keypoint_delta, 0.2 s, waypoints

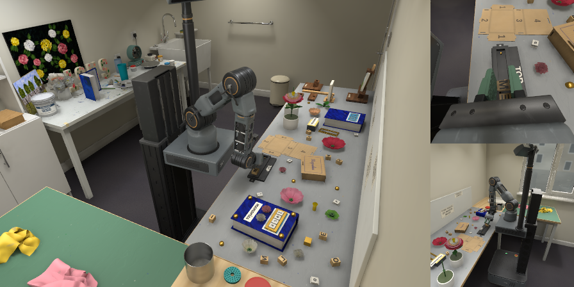R 163 794 1139, 46 49 74, 88 -16 -45, 25. Base. Camera 1677, -3 53 85, 100 5 0

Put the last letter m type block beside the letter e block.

R500510500504500497496500503 B500500500
